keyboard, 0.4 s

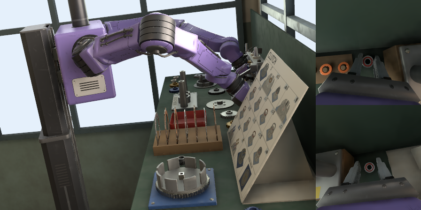R 303 474 1288, 70 71 -6, -8 0 -100, 48. L 356 499 1608, 50 85 -18, -34 0 -94, 34. Base. Camera 1341, -4 30 95, 99 13 0

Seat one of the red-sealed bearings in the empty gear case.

L> a21 r26 w3 q1 x34
